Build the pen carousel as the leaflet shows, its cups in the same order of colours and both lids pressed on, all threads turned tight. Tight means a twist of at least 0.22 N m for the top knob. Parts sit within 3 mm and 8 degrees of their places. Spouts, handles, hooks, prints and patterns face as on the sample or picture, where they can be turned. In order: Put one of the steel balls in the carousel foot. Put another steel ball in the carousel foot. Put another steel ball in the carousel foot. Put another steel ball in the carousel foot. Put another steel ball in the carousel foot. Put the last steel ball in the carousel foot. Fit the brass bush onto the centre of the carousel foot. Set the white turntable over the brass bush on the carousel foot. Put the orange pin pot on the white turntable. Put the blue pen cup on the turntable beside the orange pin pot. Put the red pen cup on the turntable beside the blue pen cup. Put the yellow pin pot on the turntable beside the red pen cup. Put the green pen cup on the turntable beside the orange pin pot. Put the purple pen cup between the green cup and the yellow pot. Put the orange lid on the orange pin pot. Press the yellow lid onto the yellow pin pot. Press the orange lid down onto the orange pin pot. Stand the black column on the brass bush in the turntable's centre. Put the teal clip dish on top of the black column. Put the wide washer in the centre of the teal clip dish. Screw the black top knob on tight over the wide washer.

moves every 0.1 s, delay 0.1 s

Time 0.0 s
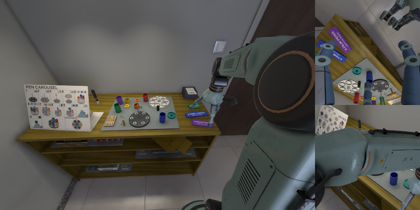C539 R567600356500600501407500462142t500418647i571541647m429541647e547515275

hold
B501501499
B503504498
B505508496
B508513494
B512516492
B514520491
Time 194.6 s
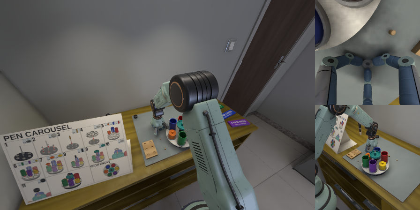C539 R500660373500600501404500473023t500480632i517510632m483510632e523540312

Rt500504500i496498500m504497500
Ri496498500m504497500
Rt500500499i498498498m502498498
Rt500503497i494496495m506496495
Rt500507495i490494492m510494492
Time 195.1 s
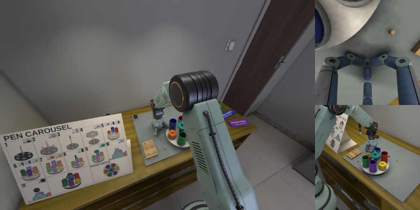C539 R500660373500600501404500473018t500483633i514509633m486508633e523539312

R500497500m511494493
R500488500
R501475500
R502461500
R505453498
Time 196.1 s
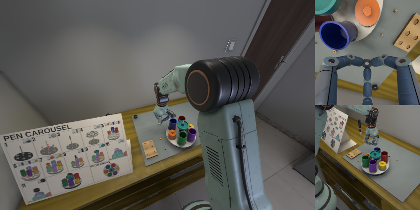C539 R510628370499600501404500473018t500482632i514508632m486508633e533524295

R540474488
R543480487
R542486487
R541492487
R534498489
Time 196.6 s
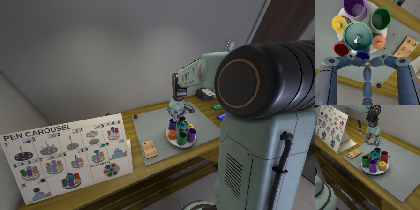C539 R530617364499600501404500473018t500482632i514508632m486508633e540519285

R522503493
R510505497
hold
R501501500
hold
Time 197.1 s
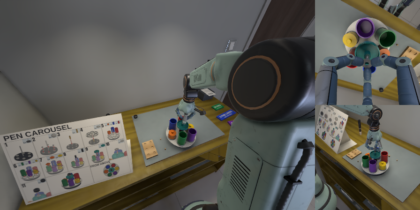C539 R540618360500600501404500473018t500482632i514508632m486508633e542517282

hold
R499503500
R498505500
R499506500
R500506500
R500505500
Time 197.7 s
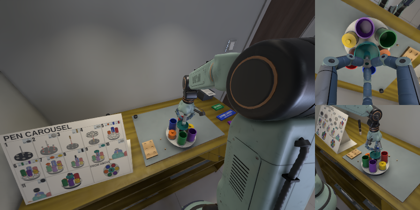C539 R540620360500600501404500473018t500482632i514508632m486508633e542518283

R500504500
R500503500
R500503500
hold
hold
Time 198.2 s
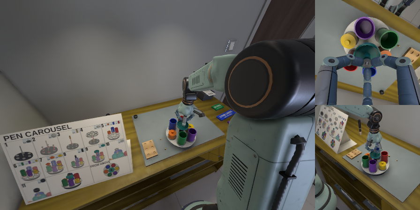C539 R540622360500600501404500473018t500482632i514508632m486508633e542518284

hold
R500501500
R500502500
R500504500
R500506500
R500507500
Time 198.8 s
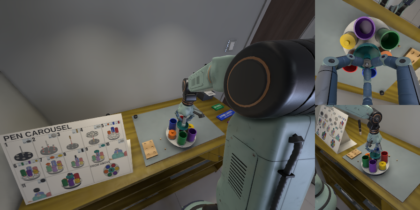C539 R540623360500600501404500473018t500482632i514508632m486508633e542518284

R500506500
hold
R500501500
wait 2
Rt500504498i495497497m506497496
Rt500500499i499500500m501500500
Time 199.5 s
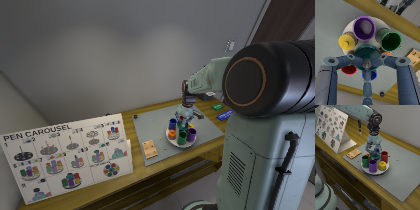C539 R540625360500600501404500473018t500482632i514508632m486508633e542519285

Rt500498500i502501500m498501500
Rt500495500i504502500m496502500
Rt500489501i510506500m490506500
Ri510506500m490506500
Rt500494500
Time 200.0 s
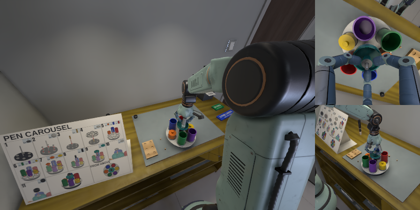C539 R540625360500600501404500473036t500472633i522513632m478513633e542519285

hold
R500495500
R500486500
R494479504
R482477510
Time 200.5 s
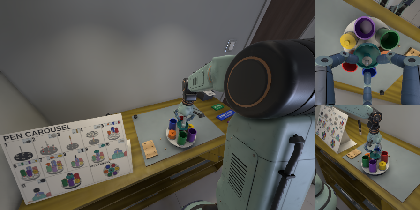C539 R540621360500600501404500473043t500470633i526515632m474515633e542518284

R469484517
R458498522501500501500
R453510525
R453514526
R453515525501500501500
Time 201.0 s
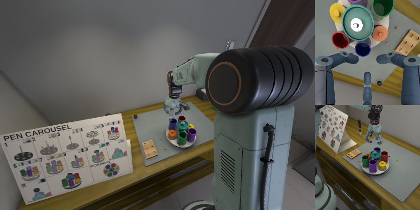C539 R520618371500600502404500473043t500470633i526515632m474515633e537521290

R453516525
R454517525
R454518525501500501500
R454519525502500501500
R454520525
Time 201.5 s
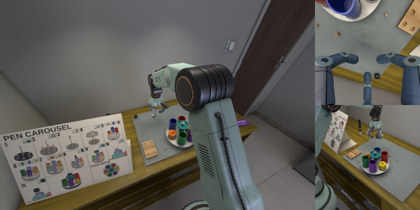C539 R495627385499600503404500473043t500470633i526515632m474515633e526533306

R454520525
R455521524501500502500
R455523524502500502500
R456524524
R458525523
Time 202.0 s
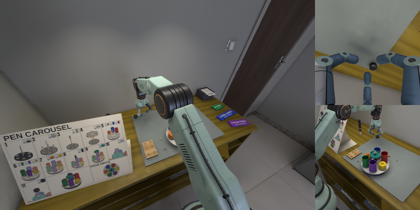C539 R470638398498600504404499473043t500470633i526515632m474515633e512553320

R462525522501500501500
R471523517
R484519510
R492511504
R497505501
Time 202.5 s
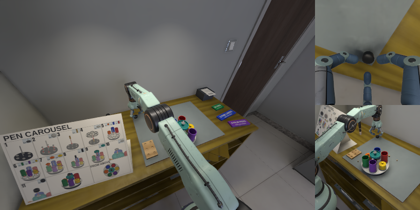C539 R455650406497600505404499473043t500470633i526515632m474515633e501582329

hold
hold
hold
R500505501
R500510501499500499500
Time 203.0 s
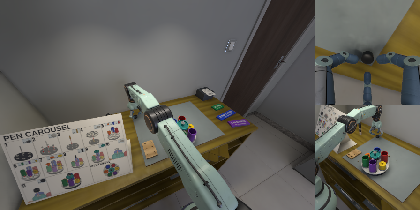C539 R455650407497600505404498473043t500470633i526515632m474515633e501584329

R500512501
R499511501
R500509500
R500508500
R500505500
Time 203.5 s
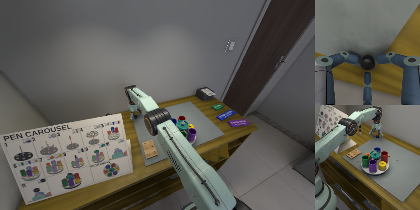C539 R455656407498600504404499473043t500470633i526515632m474515633e500589330

hold
hold
Rt500502500i496498500m504498500
hold
Rt500506500i496498500m504498500
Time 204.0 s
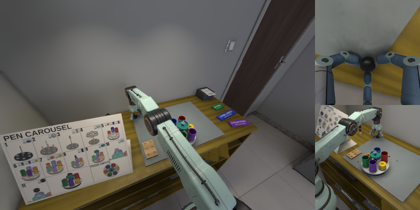C539 R455657407498600504404499473040t500471633i524514632m476514633e500589330

Ri496498500m504497500
Rt500504500i496498500m504497500
Rt500503500i496498500m504497500
Rt500498500i500499500m501500500
Rt500506496i491494494m510495493
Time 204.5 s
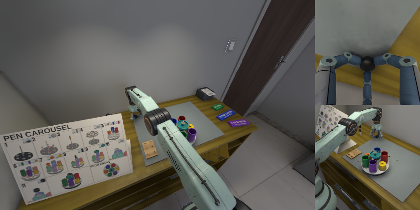C539 R455657407498600504404499473030t500477633i520512633m480511633e500589330

Rt500514491i481489486m520489485
Rt500519487i475487479m525486478
R500498500t500518488i476487480m523487481
R500491500
R502482499
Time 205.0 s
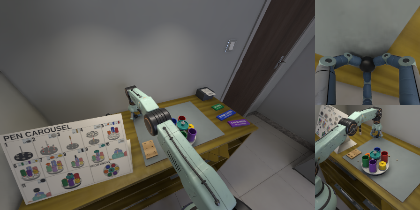C539 R455656407498600504404499473027t500478632i519511631m482510631e500589330

R513472493
R526465487500499500500
R535464481
R540469478499499500500
R542473477
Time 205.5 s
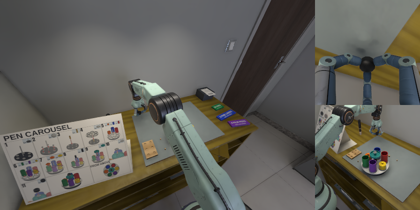C539 R466641401497600505404499472027t500478632i519511631m482510631e507565325

R543476477499499499500
R543477476
R544478476498499499500
R544479476498499499500
R544481477
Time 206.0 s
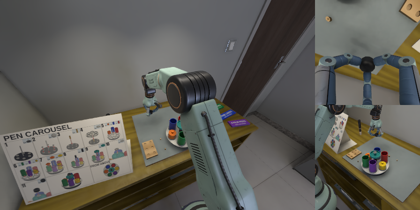C539 R490628388498600504405499470027t500478632i519511631m482510631e521539311

R545482477499499499500
R545482476
R546483475498499499500
R546484476
R546486476499499499500
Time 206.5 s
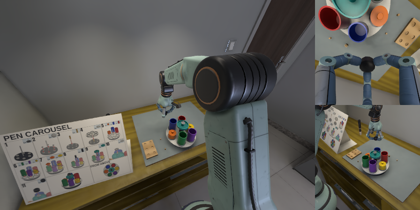C539 R514618374498600502405499469027t500478632i519511631m482510631e534525296

R546488476499498498500
R544492477
R540496479499499499500
R529502485
R517506491
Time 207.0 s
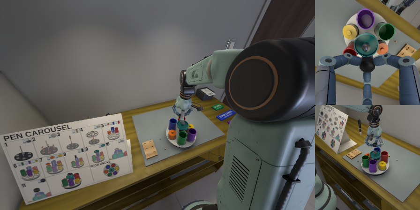C539 R537614362499600502406500467027t500478632i519511631m482510631e542518282

R507506496
hold
hold
hold
R499502501
R499504501499500499500i477486480m523487482
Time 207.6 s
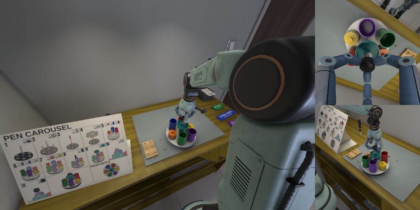C539 R540616360500600501406500467027t500478632i519511631m482510631e542517281

R499505500
R500506500
R500505500
R500504500
R500503500
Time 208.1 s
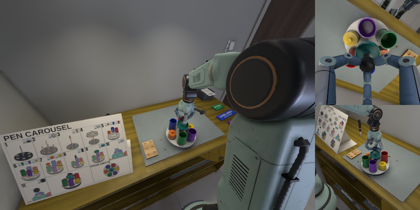C539 R540618360501600501406501467027t500478632i519511631m482510631e542518283

R500503500
hold
hold
hold
R500501500500500501500
R500502500
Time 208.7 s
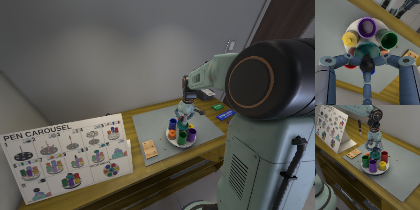C539 R540620360501600500406501467027t500478632i519511631m482510631e542518283

R500503500
R500503500
R500503500
R500502500
hold
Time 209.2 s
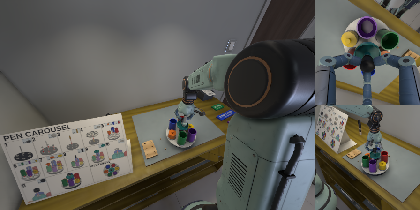C539 R540621360500600500406500467027t500478632i519511631m482510631e542518284

hold
R501500499500508500500
R501500499500518500500i476485479m522486483
R501500499500532500500
R501500499500545500500
